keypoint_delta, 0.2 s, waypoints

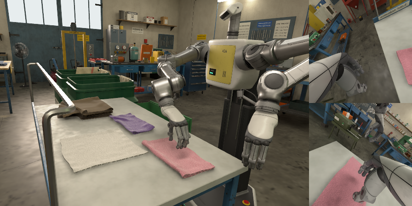R 109 366 761, 1 100 -1, 54 -2 -84, 57, tips 13 14 134, 25 87 135, 7 87 136, -11 88 131. L 307 315 555, 9 98 15, 53 -17 83, 31, tips 15 -27 134, 25 -74 136, 7 -75 136, -11 -75 132. Base. Camera 1236, 1 26 96, 100 -4 0

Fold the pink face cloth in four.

R501500500499500499499500499t501501500i500499500m500500500r500500500 L500500500499501496502499504t500500500i500500500m500501500r500501500 B500501500
